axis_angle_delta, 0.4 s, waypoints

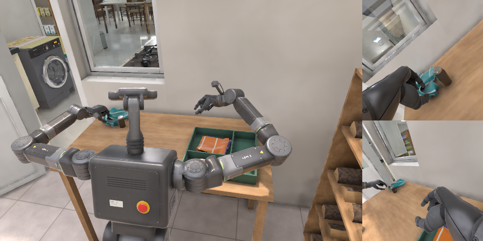R 533 -161 971, -21 74 -64, 96 28 0, 17, tips 15 24 124, 15 70 125, 7 43 74, -10 40 66, -21 39 59. L 607 405 835, 37 -9 -92, -90 22 -38, 8, tips 15 -30 124, 15 -64 125, 6 -44 74, -10 -40 66, -21 -39 59. Base. Camera -551 -347 1605, 82 21 -53, 20 -98 -6

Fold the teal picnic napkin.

right position: 0.0 0.0 0.0; rotation: -0.23 -0.26 0.94 0.2; gripper: 1.7; thumb: 0.0 0.0 0.0; index: 0.0 0.0 0.0; middle: 0.0 0.0 0.0; ring: 0.0 0.0 0.0; little: 0.1 0.0 0.0
left position: 1.9 -0.9 -3.9; rotation: -0.22 -0.93 0.30 12.2; gripper: 0.7; thumb: 0.0 0.0 0.0; index: 0.0 0.1 0.1; middle: 0.0 0.0 0.0; ring: 0.0 0.0 0.0; little: 0.0 0.0 0.0
base: 0.0 0.0 0.0
